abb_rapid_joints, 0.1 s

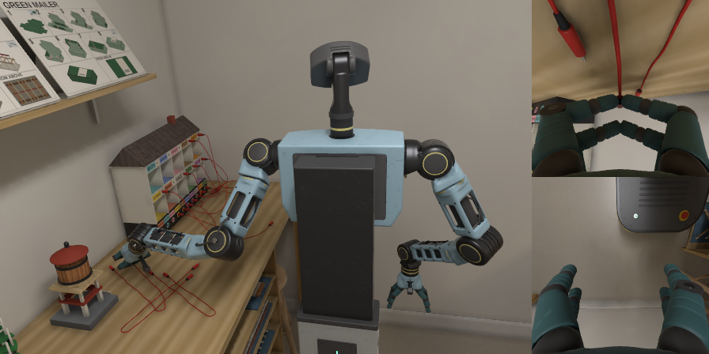R joints -6 32 -44 91 20 -64 -48, 264 -199 658, 0 0 -100, 0 100 0, 112, tips 19 -66 131, 19 66 131, -19 66 131, -19 -66 131. L joints -38 13 80 85 59 -47 -117, 44 760 893, 38 61 -69, -85 53 0, 2, tips 19 8 109, 19 -10 109, -19 -6 108, -19 6 108. Torso joints 790. Base. Camera -1065 -129 1681, 89 28 -36, 27 -96 -8
T_ROB_R: MoveAbsJ [-6.5,32.4,-44.3,90.8,19.7,-63.9,-48.3], vmax, fine, tool0;
T_ROB_R: g_MoveTo 111.7;
T_ROB_R: Set_thumb [18.6,-65.9,131.1];
T_ROB_R: Set_index [18.6,65.7,131.2];
T_ROB_R: Set_middle [-18.6,65.7,131.2];
T_ROB_R: Set_ring [-18.6,-65.7,131.2];
T_ROB_L: MoveAbsJ [-38.2,12.7,79.9,84.9,58.7,-46.7,-117.1], vmax, fine, tool0;
T_ROB_L: g_MoveTo 1.9;
T_ROB_L: Set_thumb [18.5,8.4,109.2];
T_ROB_L: Set_index [18.6,-9.7,109.1];
T_ROB_L: Set_middle [-18.6,-6.0,108.2];
T_ROB_L: Set_ring [-18.6,6.0,108.1];
Set_torso [789.9];
Set_base [0.0,0.0,0.0];

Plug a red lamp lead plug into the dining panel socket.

T_ROB_L: MoveAbsJ [-38.9,10.7,80.9,95.2,51.8,-50.5,-105.8], vmax, fine, tool0;
T_ROB_L: g_MoveTo 0.0;
T_ROB_L: Set_thumb [18.5,1.4,104.2];
T_ROB_L: Set_index [18.6,1.2,101.1];
T_ROB_L: Set_middle [-18.6,3.0,101.2];
T_ROB_L: Set_ring [-18.6,-2.9,101.1];
